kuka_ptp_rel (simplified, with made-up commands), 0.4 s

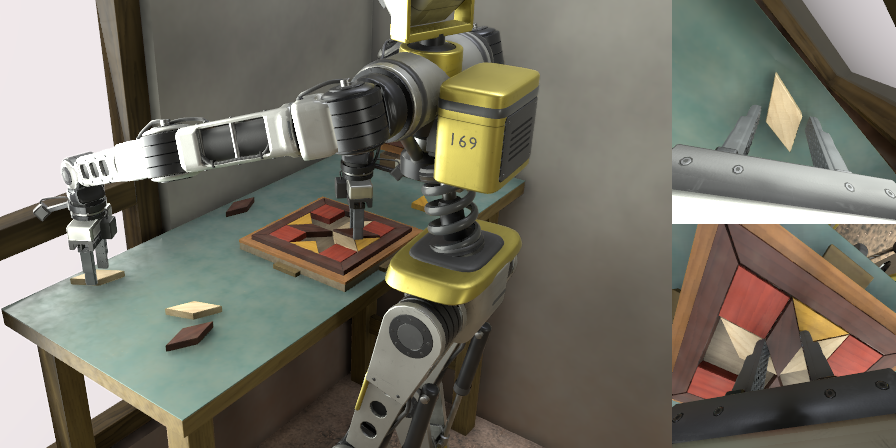R joints 75 34 -115 132 -123 75 66, 238 -106 46, 0 0 -100, -63 77 0, 38. L joints 74 24 -101 36 -84 68 -139, 585 290 23, 0 0 -100, 48 -88 0, 54. Torso joints 462. Base. Camera -510 1144 782, 48 -75 -45, -84 -54 1

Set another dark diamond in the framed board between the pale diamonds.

R: GRIP(52.9)
L: GRIP(13.9)
